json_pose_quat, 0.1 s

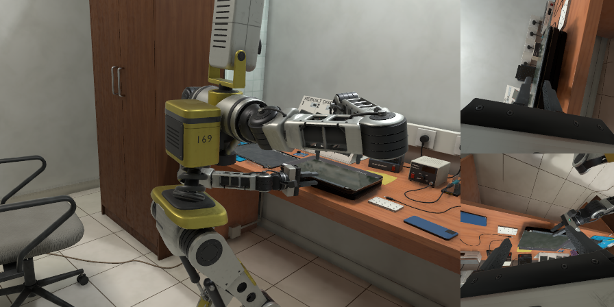R 343 -184 974, 34 36 -87, -73 69 0, 110. L 467 42 808, 98 -21 1, 1 0 -100, 24. Base. Camera -523 -1016 1320, 48 83 -29, 87 -49 4
{"right": {"position": [0.343, -0.184, 0.974], "rotation": [0.235, -0.381, 0.888, 0.102], "gripper": 0.110}, "left": {"position": [0.467, 0.042, 0.808], "rotation": [0.448, -0.443, 0.549, -0.550], "gripper": 0.024}, "base": [0.000, 0.000, 0.000]}

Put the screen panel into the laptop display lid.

{"left": {"position": [0.471, 0.044, 0.808]}}
